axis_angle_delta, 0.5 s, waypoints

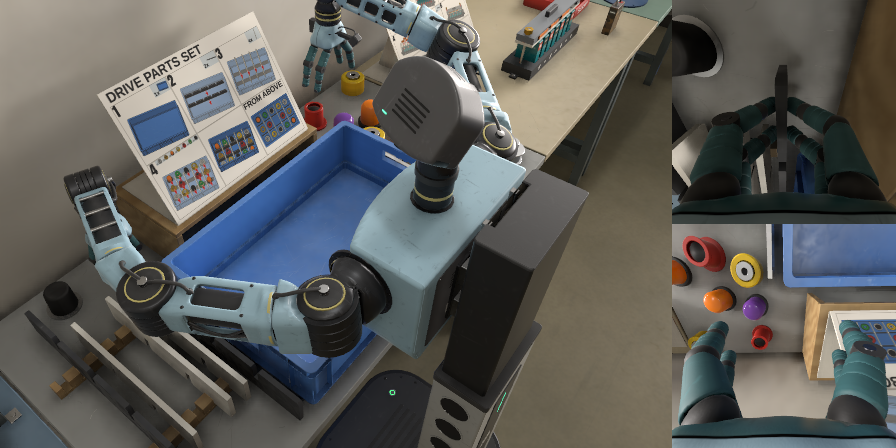R 546 -343 259, 0 0 -100, 0 100 0, 112, tips 19 -66 131, 19 66 131, -19 66 131, -19 -66 131. L 609 285 80, 1 0 -100, 0 -100 0, 3, tips 19 8 130, 19 -12 131, -19 -12 131, -19 8 131. Base. Camera -235 597 1021, 43 -53 -73, -78 -63 0

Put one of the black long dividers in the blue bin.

right position: 0.0 0.0 0.0; thumb: 0.0 0.0 0.0; index: 0.0 0.0 0.0; middle: 0.0 0.0 0.0; ring: 0.0 0.0 0.0
left position: -0.3 0.7 6.7; rotation: -0.22 0.97 0.03 1.1; gripper: 0.0; thumb: 0.0 -2.1 -1.2; index: 0.0 3.2 -2.0; middle: 0.0 3.2 -2.1; ring: 0.0 -2.9 -1.9
base: 0.0 0.0 0.0
